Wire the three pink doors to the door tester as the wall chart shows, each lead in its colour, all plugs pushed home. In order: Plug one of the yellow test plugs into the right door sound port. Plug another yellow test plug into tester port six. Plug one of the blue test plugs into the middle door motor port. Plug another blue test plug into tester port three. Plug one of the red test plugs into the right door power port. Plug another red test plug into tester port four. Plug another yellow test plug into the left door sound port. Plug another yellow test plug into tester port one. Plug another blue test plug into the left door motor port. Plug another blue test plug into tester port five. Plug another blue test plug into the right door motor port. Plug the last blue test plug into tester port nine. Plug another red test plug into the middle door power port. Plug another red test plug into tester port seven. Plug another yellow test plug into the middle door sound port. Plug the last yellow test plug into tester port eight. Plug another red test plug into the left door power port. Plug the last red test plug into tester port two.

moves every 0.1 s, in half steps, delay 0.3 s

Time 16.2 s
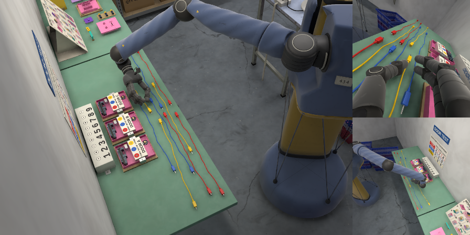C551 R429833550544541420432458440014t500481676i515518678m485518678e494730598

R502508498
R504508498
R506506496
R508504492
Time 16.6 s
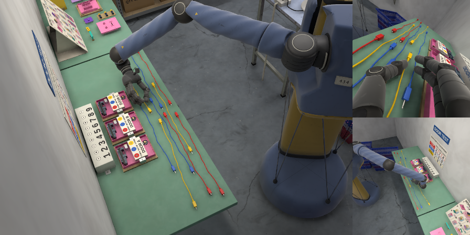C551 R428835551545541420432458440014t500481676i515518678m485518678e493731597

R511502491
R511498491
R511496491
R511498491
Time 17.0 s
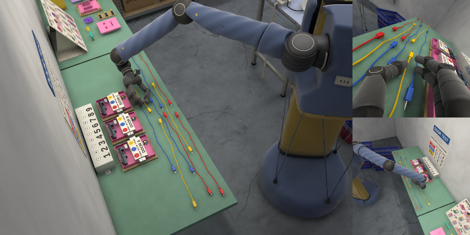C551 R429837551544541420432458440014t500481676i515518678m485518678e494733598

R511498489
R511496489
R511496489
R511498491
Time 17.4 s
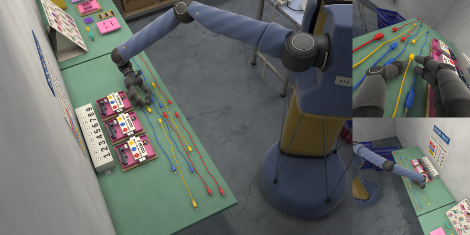C551 R430837549544541420432458440014t500481676i515518678m485518678e496733600

R511498489
R511498489
R509498489
R509496489
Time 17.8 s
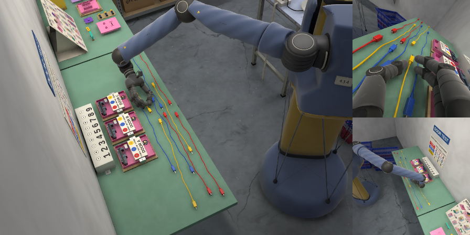C551 R432837547544541420432458440014t500481676i515518678m485518678e497734602

R509496489
R511498489
R511498489
R509498489
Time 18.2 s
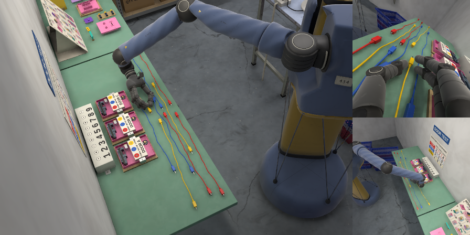C551 R434837545544541420432458440014t500481676i515518678m485518678e498735604

R507496486t500499501
R507496484
R507502488
R506506494
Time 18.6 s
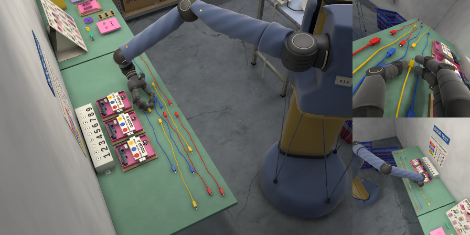C551 R435837543544541420432458440014t500481676i515518678m485518678e500737606

R504508498
hold
R502496496
R500496496
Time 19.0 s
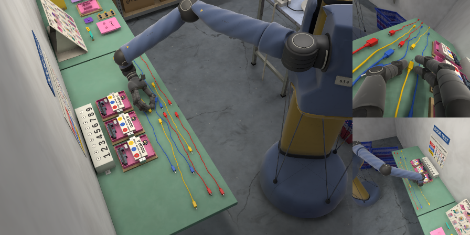C551 R436838542544541420432458440014t500481677i515518678m485518678e500738607

Rt500498500
Rt500498500
hold
hold
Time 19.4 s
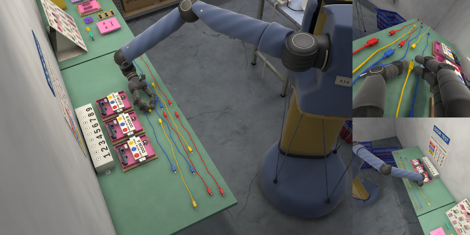C551 R436838542545541420431458440014t500481677i515518678m485518678e500738607

Rt500501500i500509500m500495500
Rt500503501
Rt500504501
Rt500504501
Rt500502500
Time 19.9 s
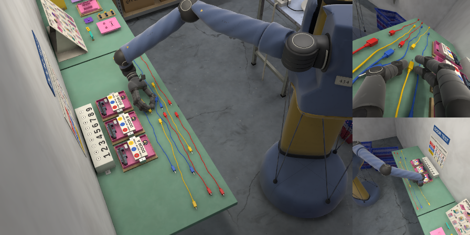C551 R436838542544541420432458440015t500481676i515522678m485516678e500738607

Rt500500499m500497500
Rt500497498m500496499
Rt500496498m500494499
Rt500495498
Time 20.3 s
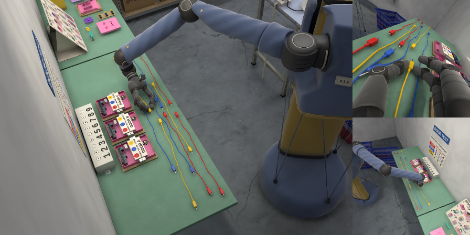C551 R436838542544541420432458440014t500484677i515527678m485514678e501738607

Rm500496499
Rt500499500m500499498
Rt500502502m500502499
Rt500502503m500498497
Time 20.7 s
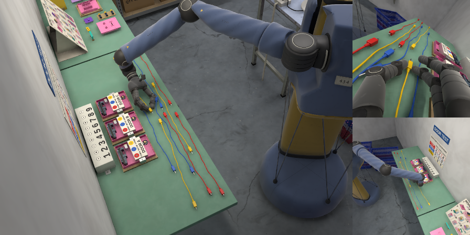C551 R436838542544541420432458440016t500480675i515527678m485510678e501738607

Rt500516495m500485493
Rt500523488m500485493
Rm500486493
hold
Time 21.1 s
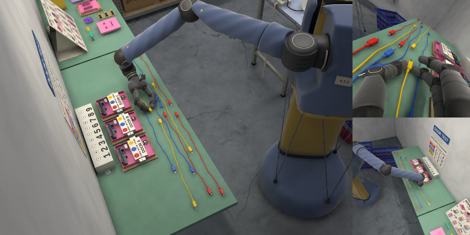C551 R436838542544541420432458440015t500481677i515527678m485510676e500738607

Rt500515492m500481491
Rt500513493
hold
hold
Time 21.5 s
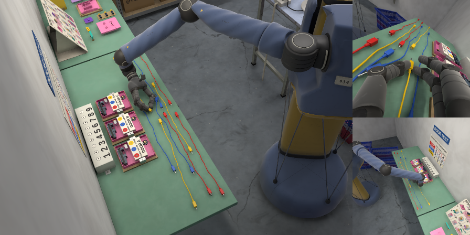C551 R436838542544541420432458440009t500489672i515527678m485514677e501738607

Rt500512494
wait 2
R500478498502498504500
R498456498501494510500
R494444500505486522500
R490442503508480537500
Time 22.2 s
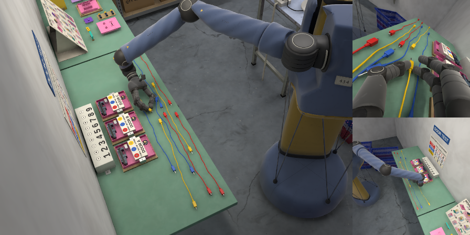C551 R436837542544542421432457440009t500488673i515527678m485513677e501737607

R484442505509474545500
R477442509511472547500
R471448508511472549500
R469452512511472549500
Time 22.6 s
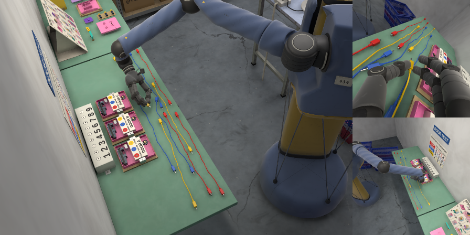C551 R433825544543556429453447429009t500488673i515527678m485513677e503722609

R467454514511472549500
R463458516511472551500
R461464518511472551500
R459468522511472551500
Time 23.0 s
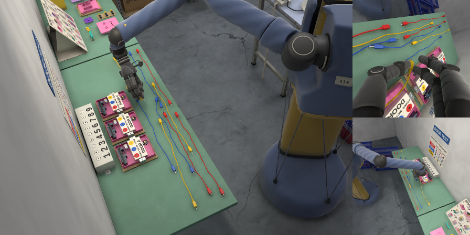C551 R425816547533576443491443418009t500488673i515527678m485513677e507705608

R457472521511472551500
R455476521511472551500
R455480521511472551500
R453484521511472551500
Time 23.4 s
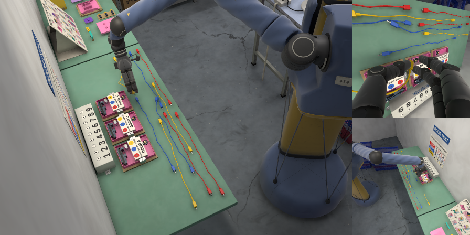C551 R416809552513588455529453416009t500488673i515527678m485513677e514693610

R453490523511474551500
R451496523511474551500
R449504523511472551500
R447516521511474549500
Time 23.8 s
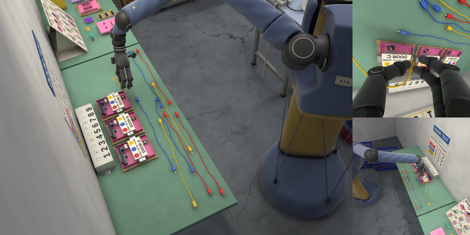C551 R404807557489592463560477423009t500488673i515527678m485513677e520688614

R443538517506484532500e481550509
R443560511501494514500e458566493
R460564502e455560485
R482548497e469546490
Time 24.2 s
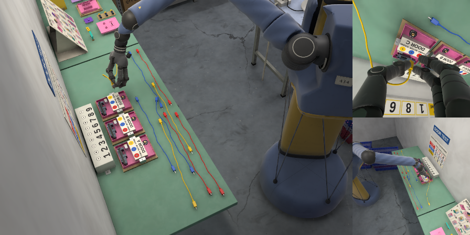C551 R392810561467588465576503435009t500488673i515527678m485513677e522691617

R498522498502502502500
hold
hold
hold
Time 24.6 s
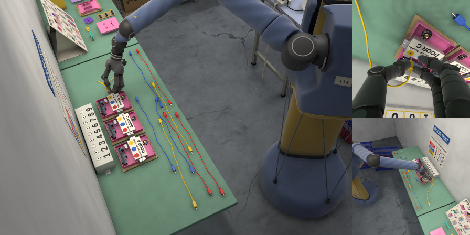C551 R385821562466587465576504435009t500488673i515527678m485513677e517699616

hold
hold
hold
R500496498
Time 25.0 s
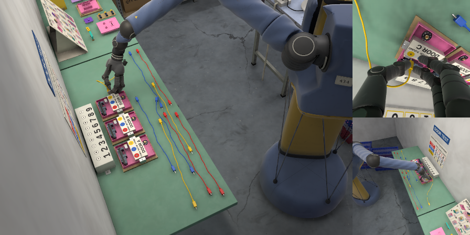C551 R386821562465587466576505435009t500488673i515527678m485513677e517699616

hold
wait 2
Ri500489499
Ri500485495
Ri500485495
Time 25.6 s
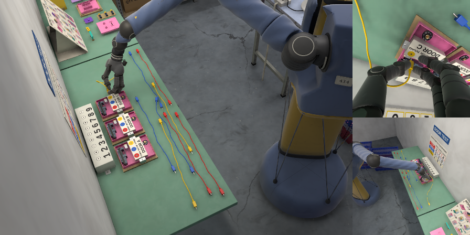C551 R385821562465587466576505435009t500488673i515527678m485513677e517699616

Ri500485494
Ri500487495
Ri500488495
Ri500490496
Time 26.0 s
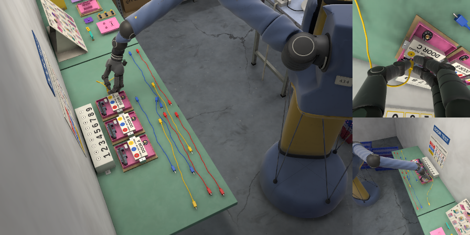C551 R385821562465587466576505435001t500488673i515510673m485513677e517699616

hold
hold
hold
hold
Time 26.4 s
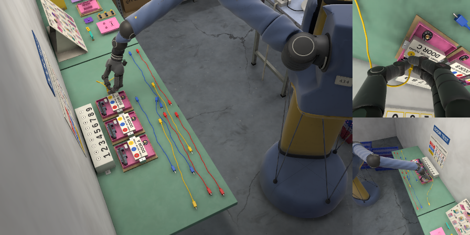C551 R385821562465587466576505435000t500488673i515500670m485513677e517699616

R504496498
hold
R502496498
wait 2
R502504498
R502508500502500498500
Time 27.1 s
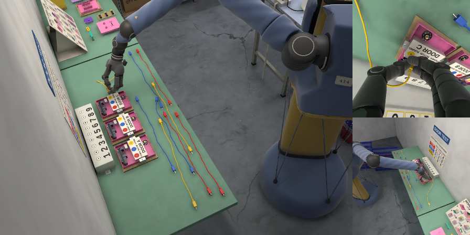C551 R385821562465587466576505435000t500488673i515500670m485513677e517699616

R502510500
R500510498
R500508496
R500504496
R500504496
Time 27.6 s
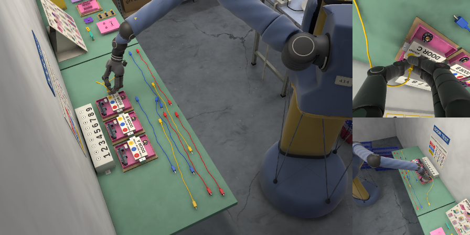C551 R385823562466588466576504435000t500488673i515500670m485513677e516700615

R500506496
R500508496
R500508498
hold
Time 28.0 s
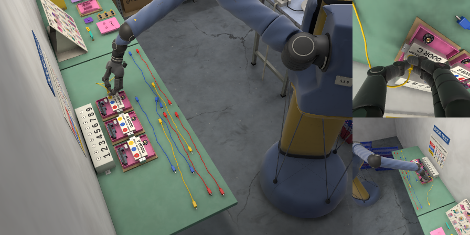C551 R385825562466588466576505435000t500488673i515500670m485513677e515701615

hold
hold
R500504496
R500508496
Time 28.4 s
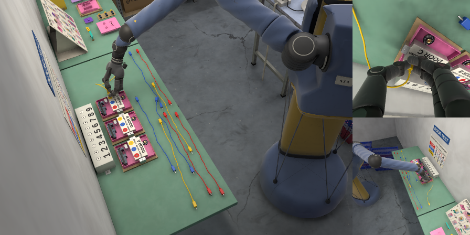C551 R385826562466588466576505435000t500488673i515500670m485513677e515702615

R500510496
R500510498
R500512498
R500514496
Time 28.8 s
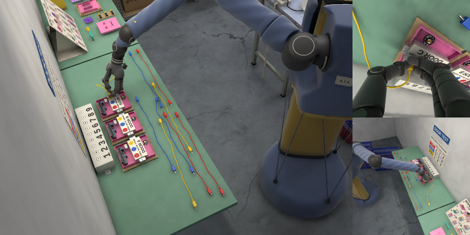C551 R385827562466588466576505435000t500488672i515500670m485513677e514702615

R500516496
R500518498
R500520496
R500516496
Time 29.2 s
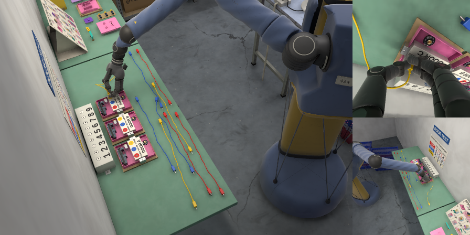C551 R385828562465587466576505435000t500488672i515500670m485513676e514703615

hold
hold
hold
R500504496t500506498i500498499m500490496
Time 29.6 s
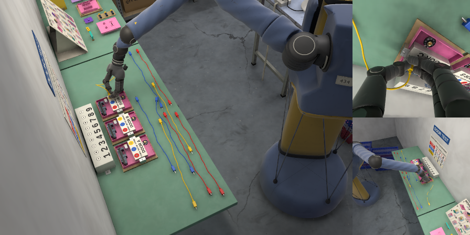C551 R385829562465587466576505435000t500488672i515500670m485513676e514704615

R504492498500500500500t500499500i500499500m500499500
R508478502t500498500i500502500m500501500
R515458511m500501500
R523428523
R526410534502498500500i500505502m500502500e527460510
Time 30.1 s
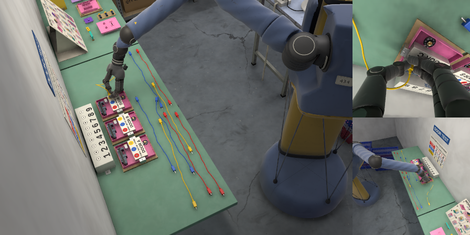C551 R385829562465587466576505435000t500487672i515500670m485515677e515703616

R519412547516488495500t500497502i500512505m500504500e507462488
R509426555531476490500t500494504i500514507m500504501e474468460
R499446554541468486500t500494504i500513506m500503501e452474439
R493462556545468485500t500495503i500509504m500502501e438482426
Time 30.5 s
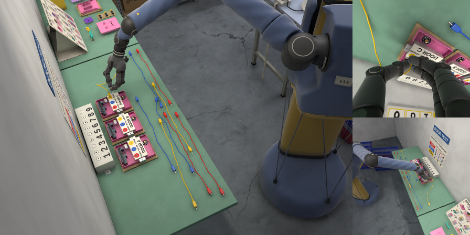C551 R389814569466588467577506436001t500486672i515503670m485516677e522693618

R493474556545470485500t500497501e436492424
R495480554543470487500i500503501e435496422
R495486554543470487500m500501500e437486412
R493490556543470487500t500499500
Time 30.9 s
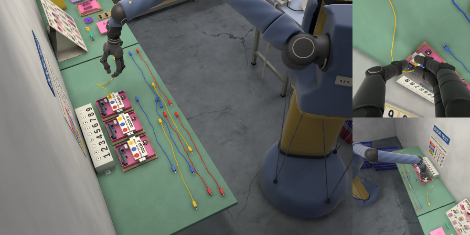C551 R389804582479597488589514458016t500480676i515518677m485519678e514687607

R493494558545470487500
R492500562547468487500
R492504564549466487500
R490508564549466487500
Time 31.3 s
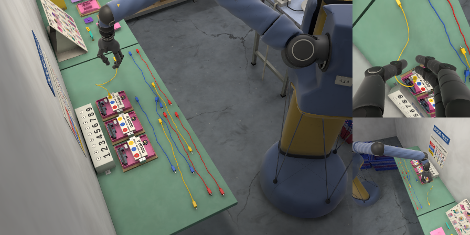C551 R388801595488598514598515483019t500478676i515520678m485520678e505681590

R490510564549466487500
R492516564549466487500
R492520562549466487500
R492524560549466487500
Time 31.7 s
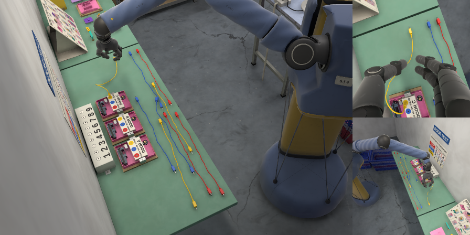C551 R385803609490590543599506512020t500478676i515520678m485520678e496679572

R492530560549466487500e455558443
R493534558549466487500
R493540556549464487500
R491546554547464489500
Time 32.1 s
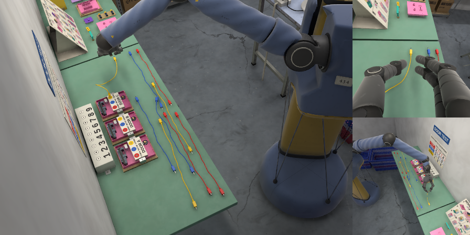C551 R383807623484571568593487535020t500478676i515520678m485520678e489684559

R491560550541470490500
R489576547528480494500
R490578537514490497500
R493564520
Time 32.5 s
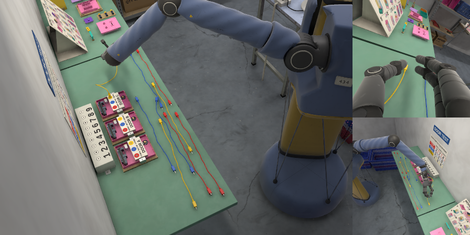C551 R380816635471548583580465549020t500478676i515520678m485520678e481697550

R500538506
R502516500502498502500
hold
hold
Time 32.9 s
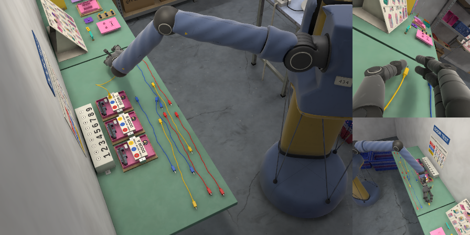C551 R378831642467541585576458550020t500478676i515520678m485520678e476712547

hold
hold
hold
R502496502
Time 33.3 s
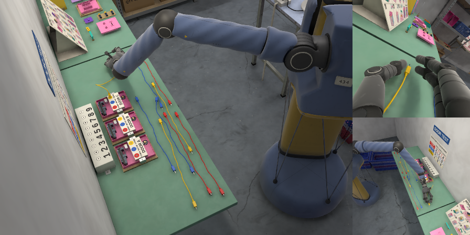C551 R378832642466540585576458550020t500478676i515520678m485520678e476713547

hold
hold
hold
R506506500500502498500t500501500i500499500m500499500
